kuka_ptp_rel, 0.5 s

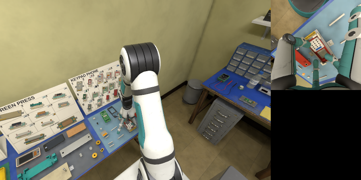R joints 19 31 122 -4 31 -17, 454 -143 56, -7 -1 -100, 100 3 -7, 55, tips 0 -36 137, 112 -36 130, 21 29 137, -21 28 136, -110 -36 132. Torso joints 740. Base. Camera 8 137 850, 58 -43 -69, -60 -80 0

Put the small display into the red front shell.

PTP_REL {A1 -1.67, A2 0.36, A3 -0.55, A4 -0.32, A5 0.97, A6 1.92}
SET_little({little_x -2.1, little_y -0.1, little_z -2.1})
